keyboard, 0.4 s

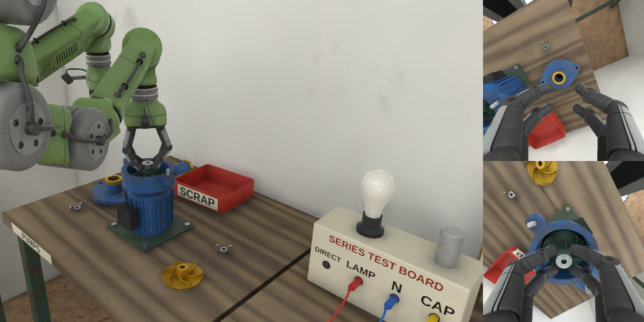R -201 398 914, 1 100 0, -97 1 -22, 18, tips 18 -17 147, 18 17 146, -18 17 147, -18 -17 146. L -346 363 1083, 0 100 0, -38 0 92, 32, tips 19 24 147, 18 -24 147, -18 -24 147, -18 24 147. Base. Camera 576, 1 39 92, 100 -4 0

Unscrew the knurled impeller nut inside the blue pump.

R> a1 e51
